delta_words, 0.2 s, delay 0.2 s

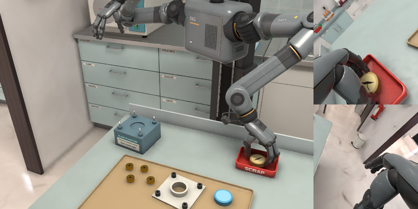R -216 383 1343, -1 100 0, -78 -1 -62, 96, tips 17 -13 122, 29 106 123, 6 107 125, -18 107 121. L 321 678 829, 0 100 1, -80 -1 60, 47, tips 17 -13 124, 26 -76 125, 6 -77 124, -13 -42 57. Base. Camera 1570, -2 49 87, 100 3 0

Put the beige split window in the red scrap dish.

R right 0t500500500 L down 8 away 1 tipaway 0 close 15t501483498i499509499m500508498r500501500 B500500500
